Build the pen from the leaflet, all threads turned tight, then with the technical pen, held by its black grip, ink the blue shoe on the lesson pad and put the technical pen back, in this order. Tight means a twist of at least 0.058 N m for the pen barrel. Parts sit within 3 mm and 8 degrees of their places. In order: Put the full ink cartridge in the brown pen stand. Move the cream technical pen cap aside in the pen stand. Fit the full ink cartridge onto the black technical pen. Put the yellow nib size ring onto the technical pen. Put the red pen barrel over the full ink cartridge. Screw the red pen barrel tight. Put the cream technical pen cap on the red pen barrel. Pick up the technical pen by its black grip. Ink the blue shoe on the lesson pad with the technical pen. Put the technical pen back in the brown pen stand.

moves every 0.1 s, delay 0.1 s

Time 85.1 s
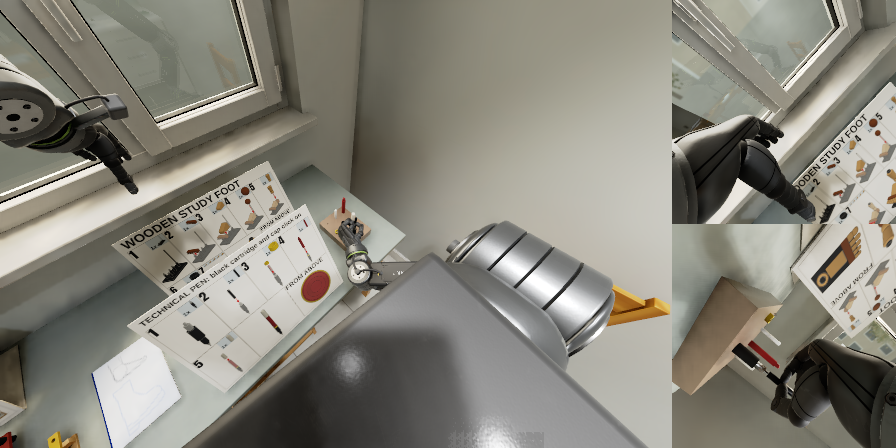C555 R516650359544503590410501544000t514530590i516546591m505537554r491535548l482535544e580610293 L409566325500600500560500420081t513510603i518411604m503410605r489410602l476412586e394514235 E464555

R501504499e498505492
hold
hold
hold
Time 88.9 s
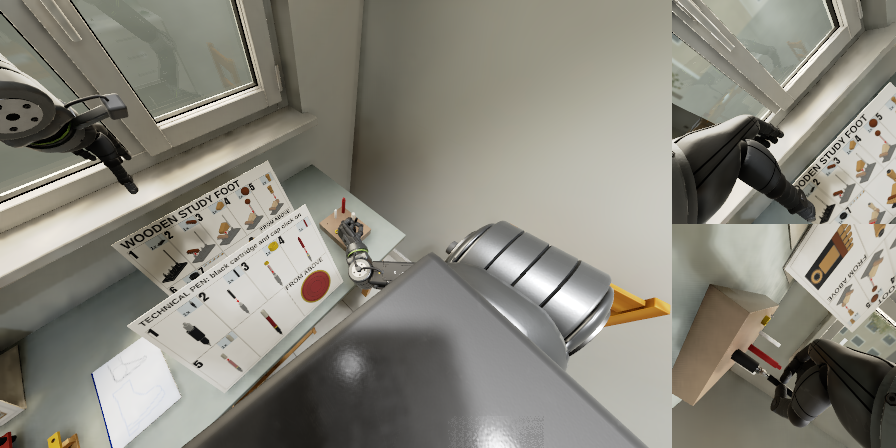C555 R516651359544511589411496545000t514530591i516545591m505538553r491536547l481535543e581610291 L409566325500600500560500420081t513510603i518411604m503410605r489410602l476412586e394514235 E464555

R499500500498500496500
R499501499498500496500
hold
R500502499
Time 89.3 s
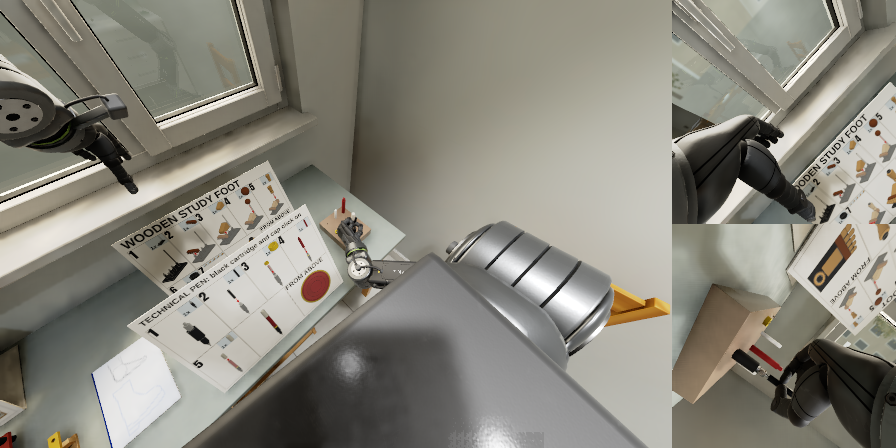C555 R515651360544511589411501545000t514530591i516545592m505538553r491536547l481535543e581610292 L409566325500600500560500420081t513510603i518411604m503410605r489410602l476412586e394514235 E464555

R500503500
hold
R501504499
R501504499
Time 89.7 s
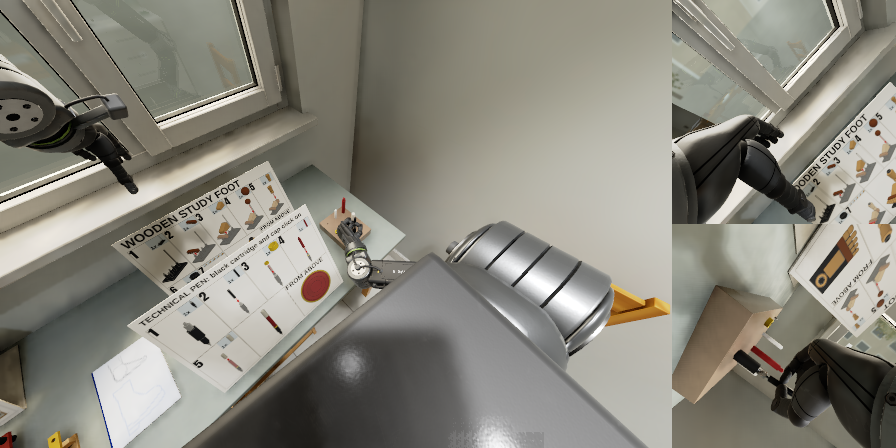C555 R515652360545511589411502545000t514530591i516545592m505538553r491536547l481535543e581610292 L409566325500600500560500420081t513510603i518411604m503410605r489410602l476412586e394514236 E464555

hold
hold
hold
hold
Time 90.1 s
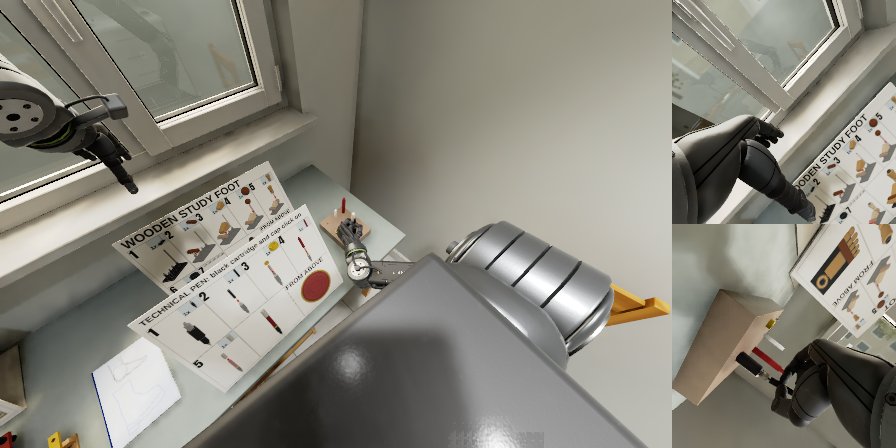C555 R515652360544511589411502545000t514530591i516545592m505538553r491536547l481535543e580610292 L409566325500600500560500420081t513510603i518411604m503410605r489410602l476412586e394514236 E464555

hold
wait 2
R501501500499500501500
R501501500498500503500
R501501500497500504500
